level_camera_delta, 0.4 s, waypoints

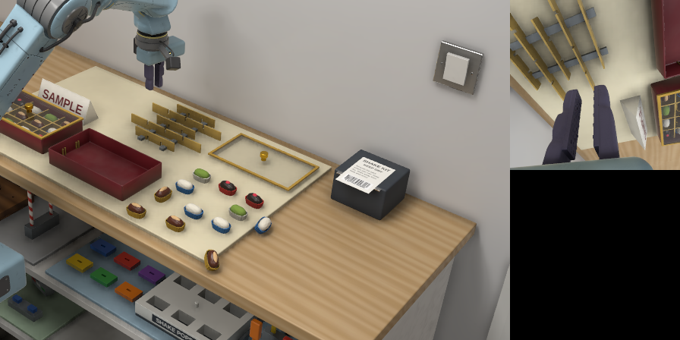R -159 817 1608, 0 100 -1, -69 -1 -72, 14. Camera 1850, 4 54 84, 100 -8 0

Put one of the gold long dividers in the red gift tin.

R518590522501484499500
